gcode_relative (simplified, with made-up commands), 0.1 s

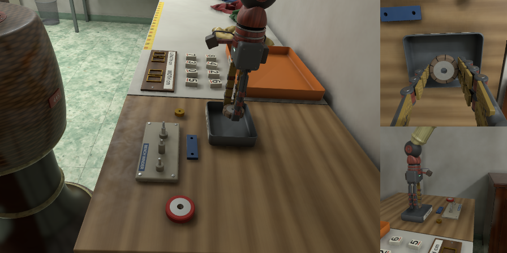R 667 9 832, -1 -1 -100, -7 100 0, 54. Camera 561 -575 1204, 0 79 -61, 100 5 6

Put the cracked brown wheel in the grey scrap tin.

G91 G1 X-0.1 Y0.3 Z-4.3 A0.0 B0.0 C0.0 S48.4
